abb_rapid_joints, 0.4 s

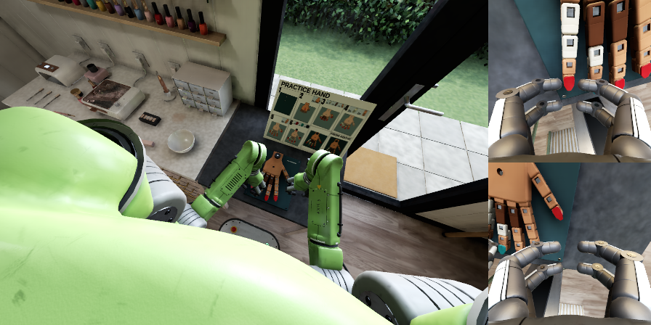R joints -16 -48 79 77 129 136 -137, 362 -114 89, 0 0 -100, 21 -98 0, 22, tips 19 -19 131, 18 19 130, -18 18 130, -18 -18 131. L joints -20 -40 62 80 134 140 -139, 315 82 30, -16 -7 -98, -28 -95 12, 21, tips 19 18 130, 18 -19 131, -18 -18 131, -18 18 130. Torso joints 698. Base. Camera 89 24 764, 41 17 -90, 38 -93 0
T_ROB_R: MoveAbsJ [-16.4,-48.4,78.8,76.6,128.9,136.2,-136.9], vmax, fine, tool0;
T_ROB_R: g_MoveTo 21.6;
T_ROB_R: Set_thumb [18.9,-19.0,130.6];
T_ROB_R: Set_index [18.4,18.6,130.4];
T_ROB_R: Set_middle [-18.4,18.3,130.4];
T_ROB_R: Set_ring [-18.4,-18.2,130.7];
T_ROB_L: MoveAbsJ [-19.6,-40.4,61.9,80.0,133.7,139.7,-139.1], vmax, fine, tool0;
T_ROB_L: g_MoveTo 21.1;
T_ROB_L: Set_thumb [18.8,18.5,130.2];
T_ROB_L: Set_index [18.4,-18.6,130.9];
T_ROB_L: Set_middle [-18.4,-18.2,130.8];
T_ROB_L: Set_ring [-18.4,18.2,130.5];
Set_torso [697.6];
Set_base [0.0,0.0,0.0];

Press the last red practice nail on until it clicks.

T_ROB_R: MoveAbsJ [-8.6,-38.4,79.2,66.3,128.5,136.9,-141.3], vmax, fine, tool0;
T_ROB_R: Set_thumb [18.9,-19.3,130.4];
T_ROB_R: Set_index [18.4,18.3,130.1];
T_ROB_R: Set_middle [-18.4,18.2,130.4];
T_ROB_R: Set_ring [-18.4,-18.1,130.8];
T_ROB_L: MoveAbsJ [-15.7,-41.3,70.1,76.5,127.8,146.0,-146.2], vmax, fine, tool0;
T_ROB_L: g_MoveTo 21.0;
T_ROB_L: Set_thumb [18.8,18.7,130.5];
T_ROB_L: Set_index [18.4,-19.0,130.9];
T_ROB_L: Set_middle [-18.4,-18.2,130.9];
T_ROB_L: Set_ring [-18.4,18.1,130.6];
Set_base [0.1,0.0,0.0];
